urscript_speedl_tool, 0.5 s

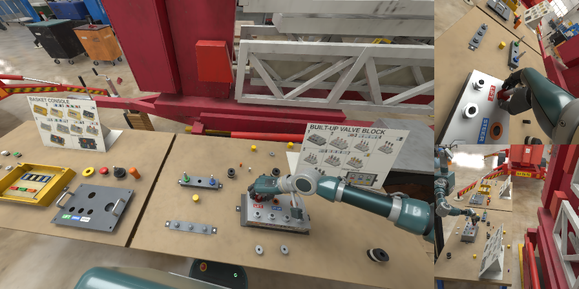R 175 610 232, -1 100 0, -94 -1 35, 26, tips 16 27 124, 24 68 126, 6 68 125, -10 40 58, -22 40 53. Base. Camera 699, 0 76 66, 100 0 0

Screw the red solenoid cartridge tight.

speedl(in_tool([0.000, 0.001, 0.001, 0.03, 0.00, -1.82]), a=5)
rq_move(155)
set_thumb([-0.002, -0.015, 0.001])
set_index([0.001, 0.013, 0.001])
set_middle([0.000, 0.009, 0.000])
set_ring([0.000, 0.000, 0.004])
set_little([0.001, -0.002, 0.004])
set_base([0.000, 0.000, 0.000])
